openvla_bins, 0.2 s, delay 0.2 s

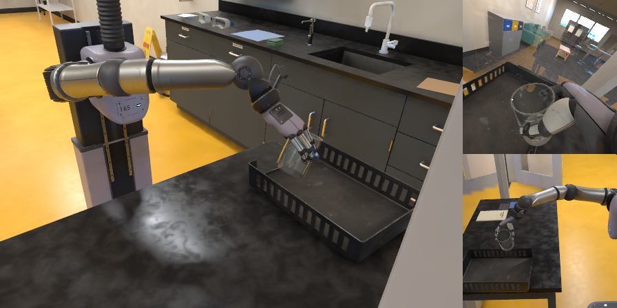R 153 -17 789, 35 67 66, 53 44 -72, 66, tips 14 3 105, 17 83 106, 4 80 105, -10 78 102. Camera 533, 3 -86 -50

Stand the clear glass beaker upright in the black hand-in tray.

138 133 144 141 139 111 161 128 128 128 128 128 128 128 128 128 128 128 128
